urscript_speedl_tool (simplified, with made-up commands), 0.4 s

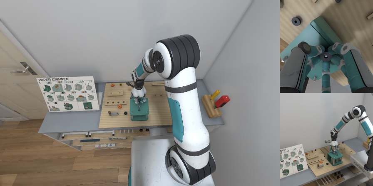R -6 759 490, 0 100 -6, 100 0 -3, 23, tips 0 -20 146, 18 -6 145, 10 16 146, -12 15 146, -19 -7 146. Base. Camera 905, 0 81 59, 100 0 0

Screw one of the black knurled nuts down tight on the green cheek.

speedl(in_tool([-0.003, 0.001, -0.029, -0.01, 0.00, -1.35]), a=5)
rq_move(211)
set_thumb([0.000, -0.014, 0.005])
set_index([0.014, -0.004, 0.004])
set_middle([0.010, 0.013, 0.004])
set_ring([-0.010, 0.014, 0.006])
set_little([-0.016, -0.004, 0.005])
set_base([0.000, 0.000, 0.000])
